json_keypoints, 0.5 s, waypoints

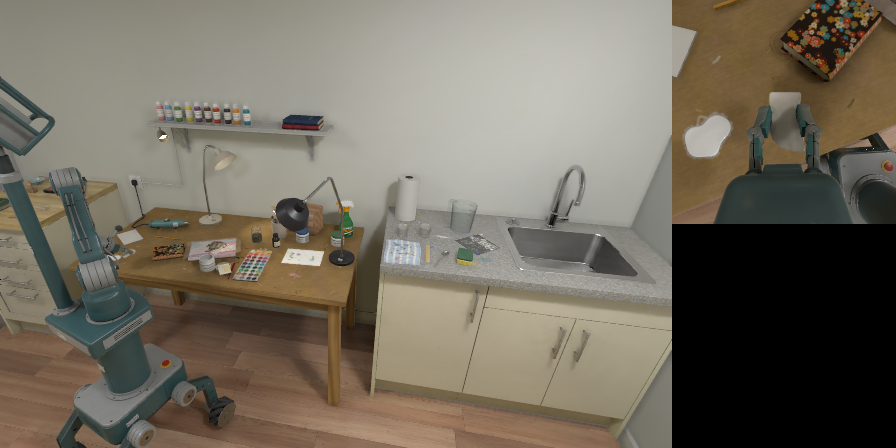R 326 335 837, 73 -3 -68, -3 -100 1, 29. Base. Camera -539 -1288 1806, 78 41 -47, 47 -88 1
{"arm": {"points": [238.5, 338.4, 918.2, 327.2, 359.1, 836.4, 325.6, 310.4, 836.9]}, "base": [0.0, 0.0, 0.000]}

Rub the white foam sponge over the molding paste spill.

{"arm": {"points": [229.1, 336.8, 918.7, 317.2, 358.4, 836.4, 316.1, 309.8, 836.9]}, "base": [0.0, -0.1, 0.000]}
